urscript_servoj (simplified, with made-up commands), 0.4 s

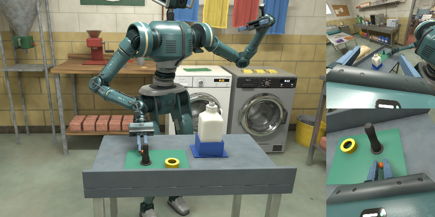R joints -19 40 -11 111 -12 -51 -116, 415 -394 34, 70 -32 -64, -40 -91 1, 15. L joints 27 56 22 112 -47 83 -47, 360 272 540, 22 -96 -14, -94 -17 -29, 110. Torso joints 467. Base. Camera 1321 -881 567, -79 52 -32, 54 84 1
right: servoj([-0.3293, 0.6912, -0.1842, 1.9296, -0.2116, -0.8939, -2.0252])
right: rq_move(220)
left: servoj([0.4760, 0.9839, 0.3823, 1.9515, -0.8116, 1.4568, -0.8205])
left: rq_move(0)
set_torso([0.467])
set_base([0.000, 0.000, 0.0000])

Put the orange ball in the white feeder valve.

right: servoj([-0.2924, 0.7714, -0.1724, 2.1151, -0.0792, -1.0316, -2.1137])
right: rq_move(228)
left: servoj([0.4710, 0.9811, 0.3847, 1.9524, -0.8133, 1.4578, -0.8230])
set_torso([0.468])
set_base([0.000, 0.000, -0.0001])
